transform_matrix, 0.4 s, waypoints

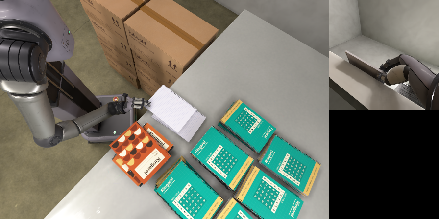R 378 -165 864, 98 -16 -12, 12 -2 99, 0, tips 13 33 103, 20 45 104, 6 45 105, -8 33 52. Camera 416 -447 1575, 5 33 -94, 100 -7 3
matrix: 0.162 0.118 0.980 0.378 0.987 -0.020 -0.161 -0.165 0.000 0.993 -0.120 0.864; gripper: 0.000; thumb: 0.013 0.033 0.103; index: 0.020 0.045 0.104; middle: 0.006 0.045 0.105; ring: -0.008 0.033 0.052

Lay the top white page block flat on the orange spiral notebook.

matrix: 0.162 0.081 0.983 0.381 0.987 -0.014 -0.162 -0.168 0.000 0.997 -0.083 0.945; thumb: 0.018 0.064 0.085; index: 0.016 0.030 0.097; middle: 0.003 0.026 0.093; ring: -0.008 0.034 0.050
